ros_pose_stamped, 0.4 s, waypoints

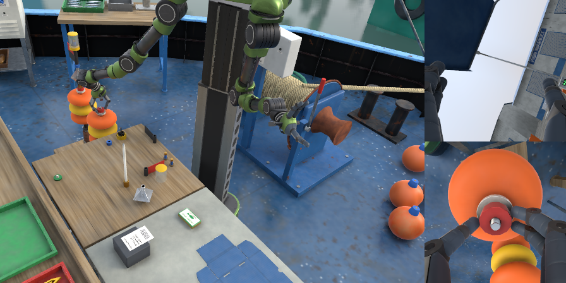R 100 -686 871, 0 0 -100, 82 -57 0, 42, tips 0 -30 145, 12 29 146, -12 29 147. L 403 522 1431, 59 55 59, 43 40 -81, 126, tips 0 75 145, 12 -74 147, -12 -74 147. Base. Camera 1544 608 2178, -73 -28 -63, -42 90 10
right_pose: {position: {x: 0.0997, y: -0.6862, z: 0.8714}, orientation: {x: -0.885, y: -0.465, z: -0.001, w: 0.002}}
right_gripper: {position: 0.0416}
right_thumb: {thumb_x: 0.0000, thumb_y: -0.0298, thumb_z: 0.1453}
right_index: {index_x: 0.0115, index_y: 0.0290, index_z: 0.1463}
right_middle: {middle_x: -0.0115, middle_y: 0.0287, middle_z: 0.1467}
left_pose: {position: {x: 0.4025, y: 0.5223, z: 1.4313}, orientation: {x: -0.417, y: 0.182, z: -0.354, w: 0.817}}
left_gripper: {position: 0.1261}
left_thumb: {thumb_x: 0.0000, thumb_y: 0.0752, thumb_z: 0.1454}
left_index: {index_x: 0.0115, index_y: -0.0741, index_z: 0.1465}
left_middle: {middle_x: -0.0115, middle_y: -0.0741, middle_z: 0.1465}
base: {forward: 0.0000, left: 0.0000, turn_left: 0.000}

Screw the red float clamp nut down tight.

right_pose: {position: {x: 0.1008, y: -0.6863, z: 0.8714}, orientation: {x: -0.643, y: -0.766, z: -0.002, w: 0.003}}
right_gripper: {position: 0.0425}
right_thumb: {thumb_x: 0.0000, thumb_y: -0.0305, thumb_z: 0.1453}
right_index: {index_x: 0.0115, index_y: 0.0284, index_z: 0.1462}
right_middle: {middle_x: -0.0115, middle_y: 0.0286, middle_z: 0.1467}
left_pose: {position: {x: 0.4025, y: 0.5229, z: 1.4311}, orientation: {x: -0.421, y: 0.184, z: -0.356, w: 0.814}}
base: {forward: 0.0001, left: 0.0002, turn_left: 0.000}
